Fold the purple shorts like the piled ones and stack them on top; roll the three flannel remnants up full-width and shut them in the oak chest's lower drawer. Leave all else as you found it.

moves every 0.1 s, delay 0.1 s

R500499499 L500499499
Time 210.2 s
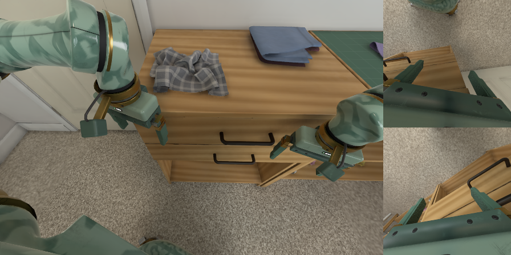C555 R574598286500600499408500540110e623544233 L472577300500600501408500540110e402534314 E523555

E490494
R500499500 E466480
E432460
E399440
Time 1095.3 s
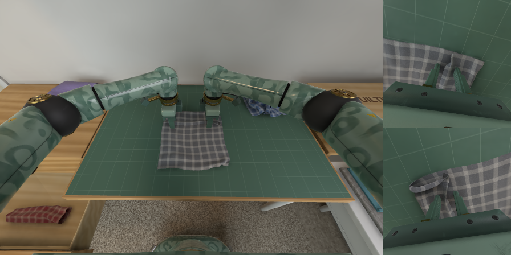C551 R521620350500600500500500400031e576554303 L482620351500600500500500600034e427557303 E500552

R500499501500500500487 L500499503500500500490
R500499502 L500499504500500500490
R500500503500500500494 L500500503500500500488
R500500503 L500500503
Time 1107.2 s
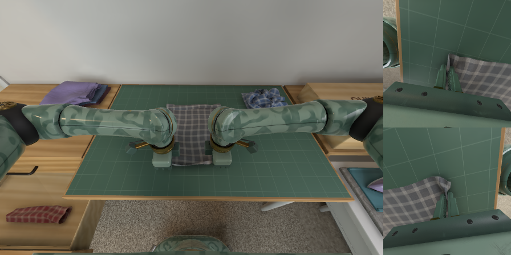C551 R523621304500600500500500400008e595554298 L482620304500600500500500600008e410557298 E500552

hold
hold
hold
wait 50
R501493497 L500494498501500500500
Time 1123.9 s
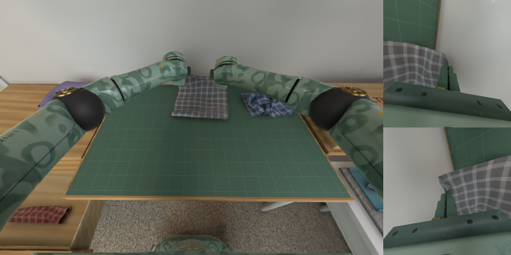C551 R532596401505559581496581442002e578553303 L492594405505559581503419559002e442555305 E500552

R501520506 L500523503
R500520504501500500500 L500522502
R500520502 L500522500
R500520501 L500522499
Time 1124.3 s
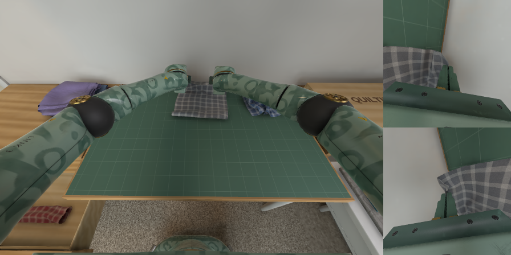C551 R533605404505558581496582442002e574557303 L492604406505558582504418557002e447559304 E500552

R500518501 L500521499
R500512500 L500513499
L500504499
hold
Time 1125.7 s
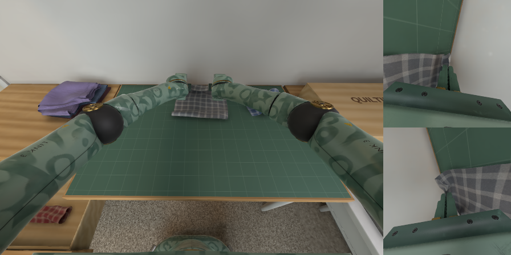C551 R533613404505557582496582443002e571561302 L492612406505558582504418557002e451562302 E500552

hold
hold
R500500500500500501513 L500499500501500500513
hold
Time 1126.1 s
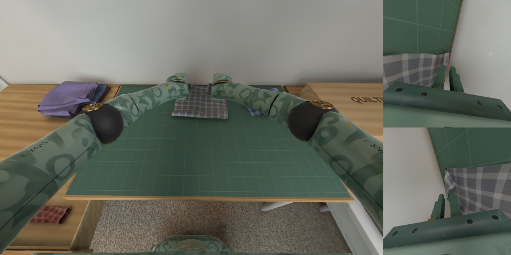C551 R533612404506558582496582443013e570561302 L492612406505558582504418558013e451562302 E500552

R500499499500500500500
hold
R500496498497500500503e501493503 L500496498496500500503
R500491496491500501500 L499491496490500500500
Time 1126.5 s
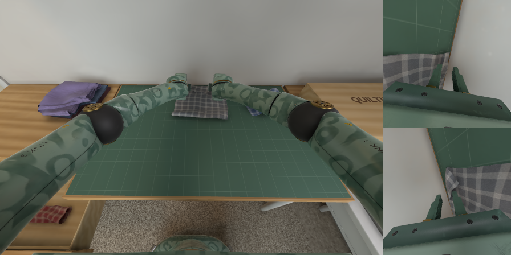C551 R533612404505558582496582442026e571561302 L492612406505557582504418557026e451563302 E500552

R500486495486500501503 L499486495486500501503
R499485494485500501500 L499485494485500501500
R498487489484500501500 L500486489485500501500
R498489481484500501500 L499490482484500501500
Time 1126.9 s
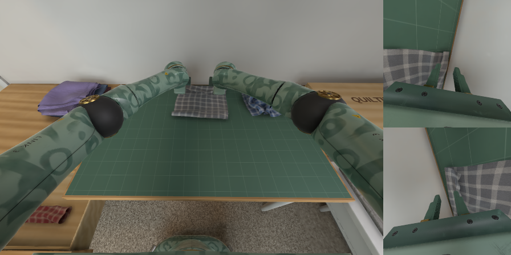C551 R533608403505570571495571430032e570555304 L492607405505570571504429570032e453557304 E500552

R498490475484500501503 L499490477484500501503
R499491473484500501500 L498491475484500501500e494488503
R498491472484500501500 L498490474484500502500
R498490472484500501500 L498490474484500502500
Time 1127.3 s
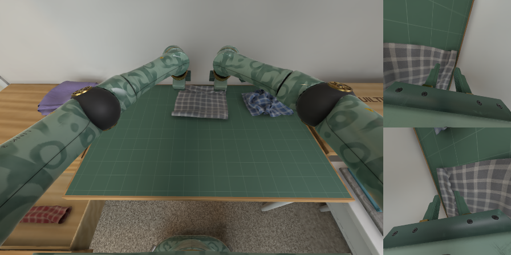C551 R532604394503585553494553415035e571550305 L491603396504585553506447584035e451552305 E500552

R499494472484500501500 L499495473484499501500
R500503471485500501500 L499503471485499501500
R499509469486500501500e507499499 L499509470486499501500
R499511468486500501500 L499511469487500501500
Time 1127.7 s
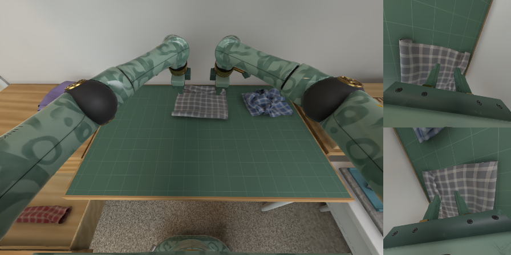C551 R531602382502594533494533406035e573548305 L491602385502594533506467594035e451550306 E500552

R500511468486501501500 L499511469487500501500
R500511468486501500500 L500511468486499501500
R499511468487500500500 L500512468486499501500
R499511468487500501500 L499511469486499501500
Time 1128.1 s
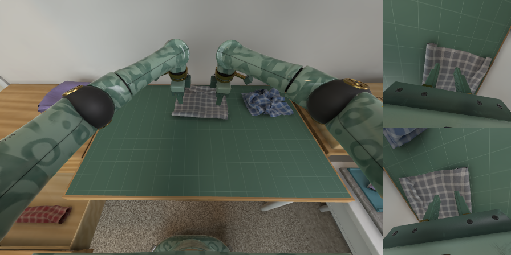C551 R531606369501599514494514401035e576549304 L491606372501599515507485599035e448553305 E500552

R500508475489501501500 L499508476489500501500
R500504487 L499504487
hold
hold
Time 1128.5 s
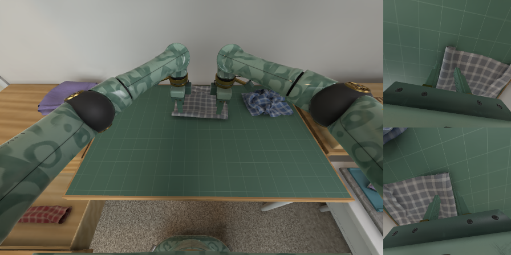C551 R531609360499600500493500400035e578550304 L491609363500600501507499600035e447555305 E500552

hold
hold
R501507498 L500507500
R501514498 L499514500
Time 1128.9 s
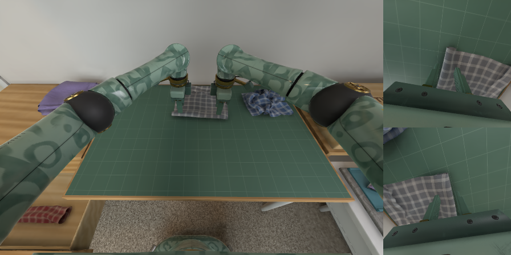C551 R531610360500600500493500400035e578551304 L491609363500600500507500600035e447556305 E500552

R501518498 L500518500
R500518499 L500518500
R500517499 L500517499
R500516500 L500516499
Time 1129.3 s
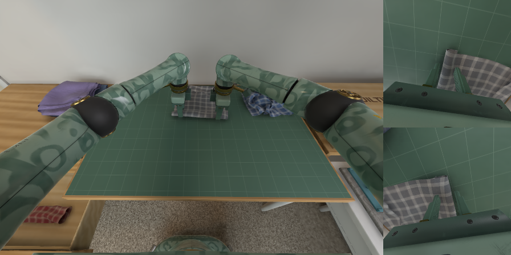C551 R531618359500600500493500400035e577554303 L490617363500600500507500600035e449558304 E500552

R500510500 L500510500
L500503500
hold
hold
R500501499499500500492 L500501500499500500493
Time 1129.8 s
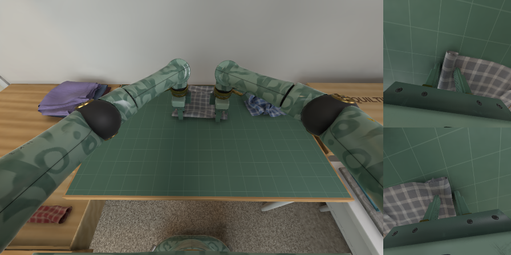C551 R531621359500600501493501400035e577557303 L491620363500600501507499600035e450560303 E500552

hold
hold
hold
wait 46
R500501499500500500490 L499501499500500500490
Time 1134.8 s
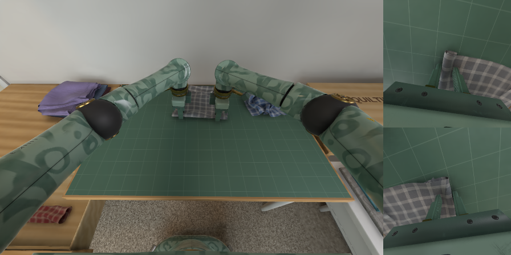C551 R531621359500600500493500400028e576557303 L491620363500600500507500600028e450560303 E500552

R500501499500500500490 L499501499500500500490
L500501499500499500490
hold
hold
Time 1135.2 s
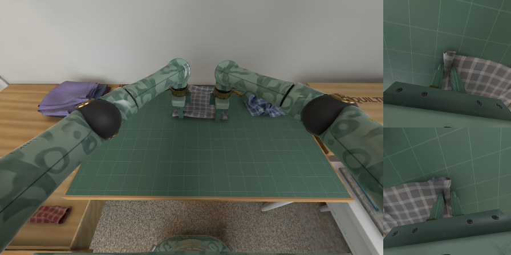C551 R531621359500600501493501400018e576557303 L491620363500600501506499600018e450560303 E500552

R501501499499500500492 L499501499499500500491
L499501499499500500491
hold
L500502499500500500500
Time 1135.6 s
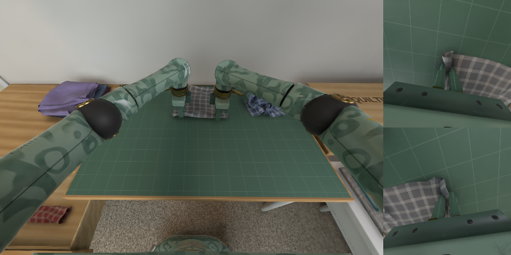C551 R531621359500600500493500400011e576557303 L491620363500600500506500600010e450560304 E500552

R500501499500500500495 L500502499500500500495
R500501499500500500495 L499502499500500500495
hold
hold
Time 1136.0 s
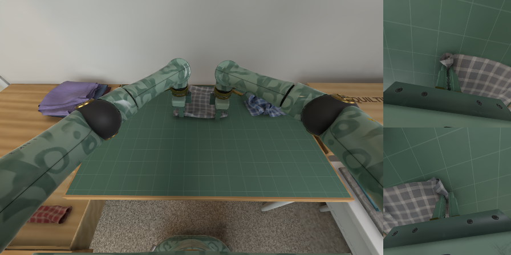C551 R531621359499600500493500400009e576557303 L491620363500600501507499600004e450560304 E500552

hold
hold
L499502500499500500490
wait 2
L498502500
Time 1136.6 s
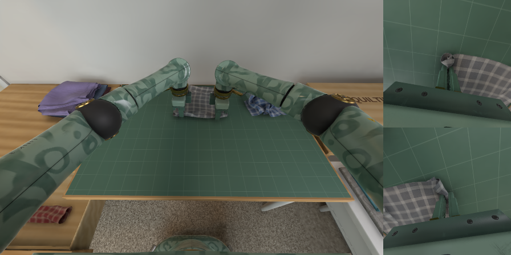C551 R531621359499600500493500400009e577557303 L491620363501600500507500600004e450560304 E500552

hold
hold
R500496498 L498497498
R500492496 L498492496
R500488495 L498489495e488496502
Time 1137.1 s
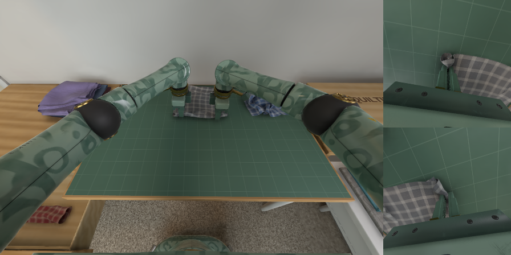C551 R531620358499600500493500400009e577556303 L490619363500600500507500600004e449560303 E500552

R500487494 L499487494
R500487494 L499487494
R500488495 L500488494
R500492496
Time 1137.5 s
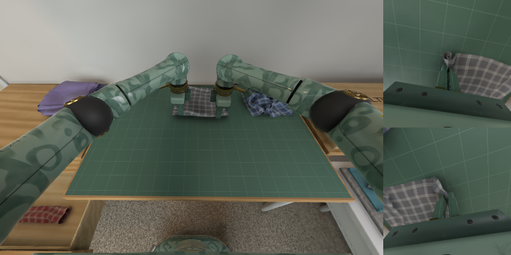C551 R531615356499600500493500400009e580554303 L490614361500600500507500600003e445558304 E500552

L500497498
hold
hold
hold
R499492494 L500492494
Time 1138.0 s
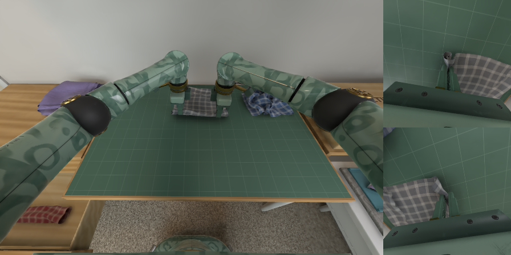C551 R531613356499600500493500400009e581553303 L490613360500600500507500600003e444558304 E500552

R499485489 L499485488
R500481487 L498482485
R499481487 L499482484
R499482487 L499483485
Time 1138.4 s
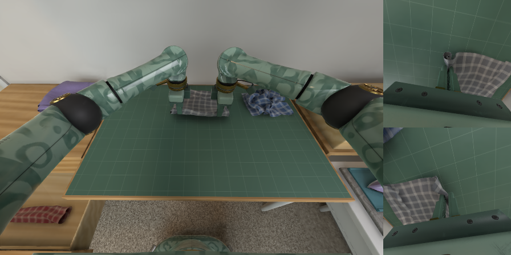C551 R530608352499600500493500400009e584550302 L490607356500600501507499600003e439557305 E500552

R499482487 L499482485
R499482486 L499482485
R499481486 L499482485
R499482484 L499482483
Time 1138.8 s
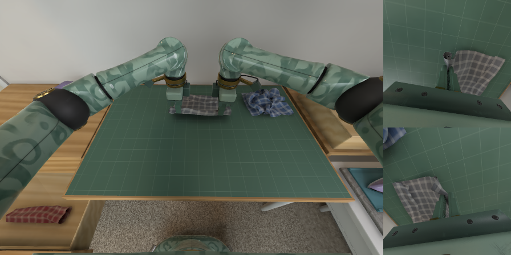C551 R530600347499600501493501400009e588546302 L490600350500600501507499600003e433554305 E500552

R500481482500499499500 L499481481
R499481480 L499481480500500500500
R498480480500500500500 L498480480
R499480480501500500500 L498481480501500500500
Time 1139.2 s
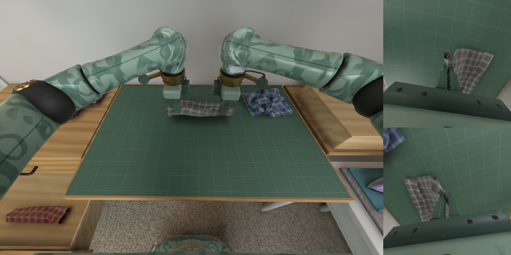C551 R530592339500600501494501400009e591540301 L489592342500600501507499600003e428549305 E500552

R499481480 L499481480
R499481480 L499481480
R498481481500500500500 L499480480
R499481480501500500500 L498481481500499500500
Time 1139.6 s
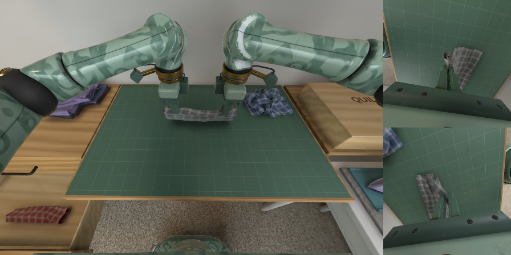C551 R529584331500600502494502400009e595534299 L489584334500600503507497600003e423543305 E500552

R499482481 L498482482501499500500
R499488488 L499488488
hold
hold
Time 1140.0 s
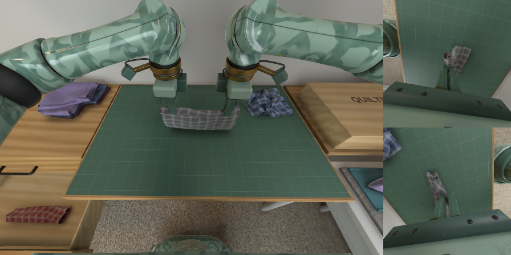C551 R529578325500600504494504400009e597529298 L488578328501600504506496600003e420537305 E500552

hold
hold
hold
hold
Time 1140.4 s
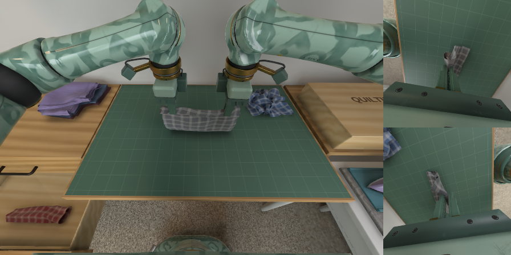C551 R529578325500600503494503400009e597529298 L488578328501600504506496600003e420537304 E500552

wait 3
R498492492501500500500 L498492491501500500500
R497484485502499500500 L497484483502499500500
R496479480502498500500 L496480478502498500500
R496480480502498500500 L495480478501498500500
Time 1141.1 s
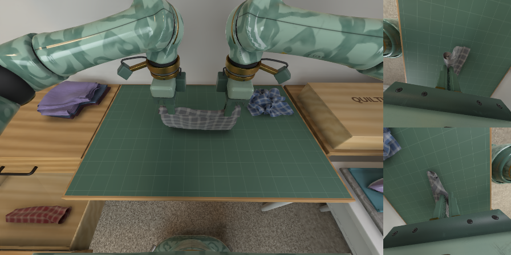C551 R528575322500600505494505400009e597526297 L488575325501600505506495600003e419534303 E500552

R496481482 L495481479501498501500
R496481482501498500500 L495481479501498501500
R495480481502498500500 L495480479501498500500e494483495
R495480481502498499500 L496480479502499500500
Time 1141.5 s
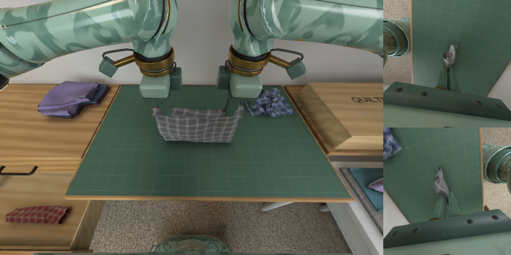C551 R526567315500600507497507400009e597519296 L486567316500600508503492600003e415525302 E500552

R496481481501498499500 L496481479502499500500
R496481481501498500500 L496481479502498500500
R497480481502499500500 L497480480502498500500
R499478482503500500500 L499478481502499500500
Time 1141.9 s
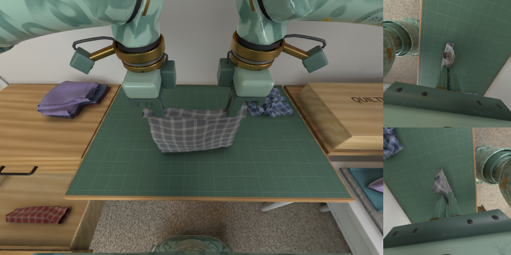C551 R524559307500599510499510401008e597511294 L484559308500599511501489599003e413518299 E500552

R500478482503500500500 L500478482502500500500
R500478481503500500500 L500478482503500500500
R500478481503500500500 L500478482503500500500
R500479482503500500500 L500479483503500500500
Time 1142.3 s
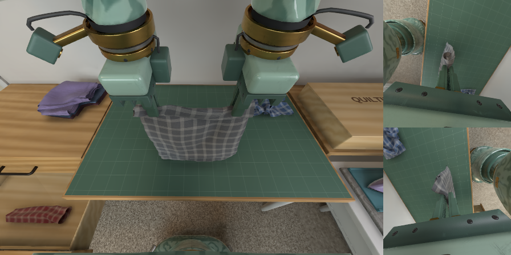C551 R524550300500599515500515401008e597503290 L484550300500599515500485599003e412508295 E500552

R500487489 L500487489
R500495496
L500500500
hold
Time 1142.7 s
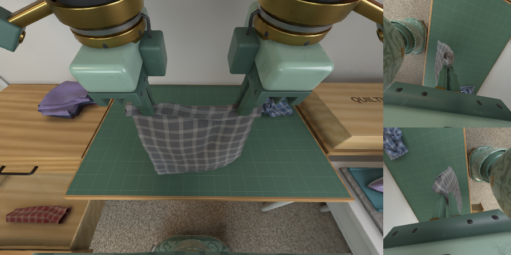C551 R524544295500598518499518402008e597497287 L484544296500598517500483598003e412502293 E500552

hold
hold
hold
hold
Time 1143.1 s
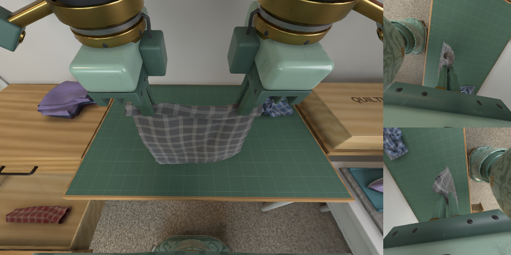C551 R524544295500598517499517402008e597497286 L484544296500599517500483599003e412502293 E500552

R500506504 L500506504e500509505
R500513509499500500500 L500512509
R500516513 L500516512499500501500
R500516513499500500500 L500516513
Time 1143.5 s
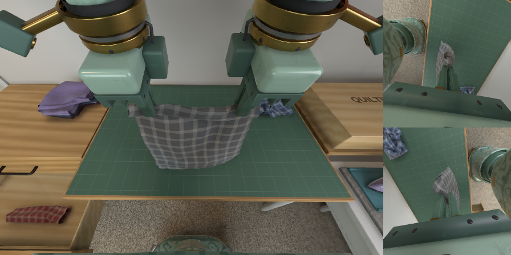C551 R524547297500599517500517401008e597500288 L484547298500599517500483599003e412505295 E500552

R500514513499500500500 L500515513499500500500
R500514514499500500500 L500514514
R500514515 L499514515
R501514515 L500514516500500500500
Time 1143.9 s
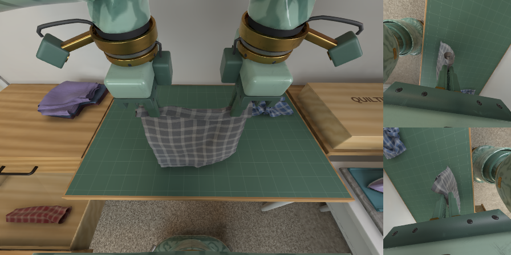C551 R524554303500599515499515401008e597505291 L484553303500599515500485599003e413512297 E500552

R501513515499500500500 L500513515499500500500
R500513515 L500513515
R500515516 L500515516
R500516516500500500500 L500516516500500500500e500520505
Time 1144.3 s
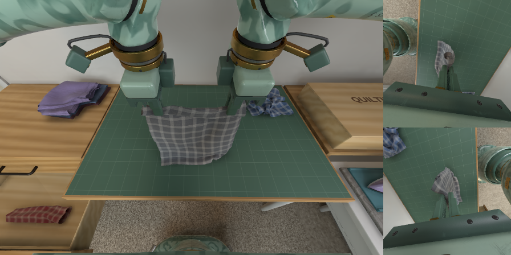C551 R524560310500599514499514401008e596511294 L484559310500599514500486599003e413518299 E500552

R500517517499500500500e499520507 L500516516499500500500e501520505
R500516516 L500516516e501519504
R500517516499500500500 L500517516
R501516516 L500516516500500500500
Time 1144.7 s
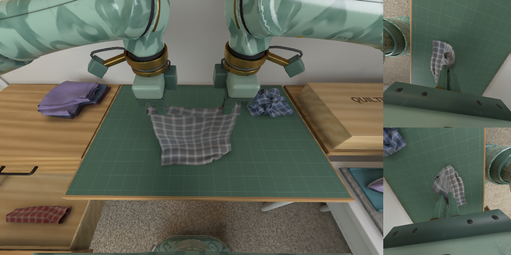C551 R524567317500599512500512401008e595519297 L484566317500599512500488599003e413526301 E500552

R501517516 L500517516
R500516516500500500500 L500517516499500499500
R500516516499500500500 L500516516
R500516516 L500516516500500500500
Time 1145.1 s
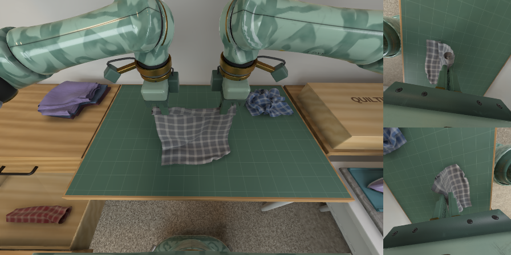C551 R524574324500599511500511401008e594525299 L484574324500599511501489599003e414533302 E500552

R500518518499500500500 L500518518
R500519520 L500519519499500500500
R500520520499500500500 L500520520e508521502
R500520520 L500520520e510521502
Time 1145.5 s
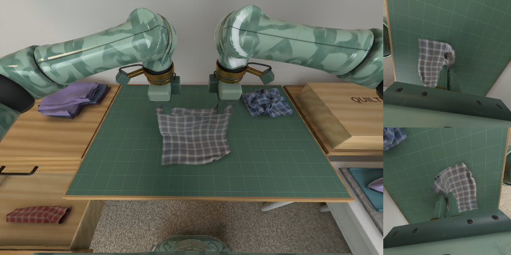C551 R524582332500600509500509400008e592531300 L484582332500600509501491600003e416540303 E500552

R500520520 L500520521500500500500
R501520521500500500500 L500519521
R501520520499500500500 L500519521499500500500
R500520520 L501520521
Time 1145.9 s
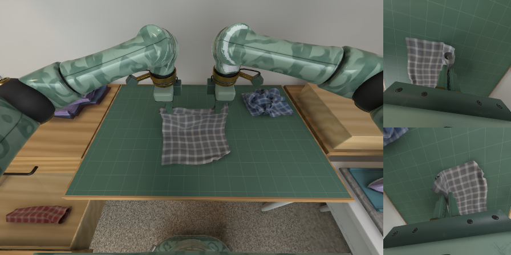C551 R524591340500600508500508400009e589538302 L484590341500600508501492600003e420548303 E500552

R500519521 L501519521
R500518521500500500500 L500518521
R500517522499500500500 L500517522500500500500
R500518522 L500518522
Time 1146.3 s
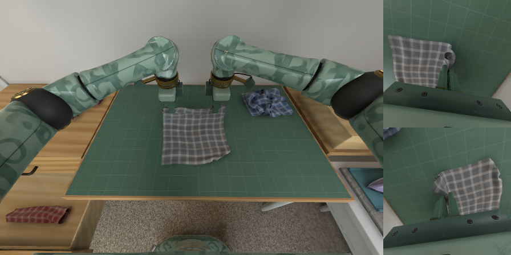C551 R524599349500600506500506400009e584544303 L484599349500600506501494600003e426553304 E500552

R500518522 L500518522
R500518521 L500517522
R500518520 L500518520
R500518517 L500518517
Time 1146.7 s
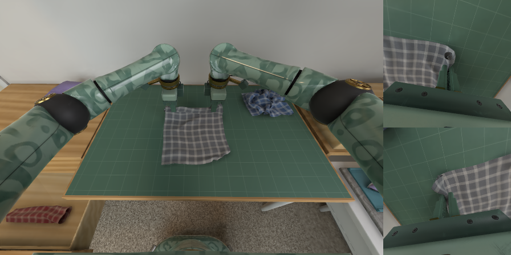C551 R524607358500600505500505400009e576549304 L484607359500600505501495600003e433557304 E500552

R500512510 L500511511
R500504504500500500500
L500499500
hold
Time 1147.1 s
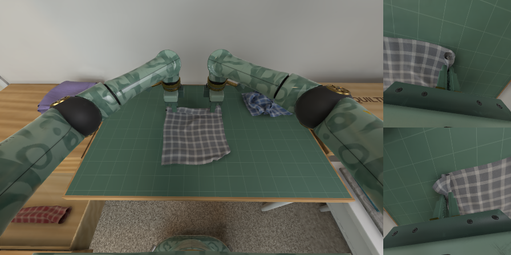C551 R524613363500600505500505400009e571552304 L484612363500600506501494600003e438559304 E500552

hold
R500500498508500500500 L500500498507500500500
R500500496515500500500 L500500496514500500500
R501500493518500500500 L500501494517500500500
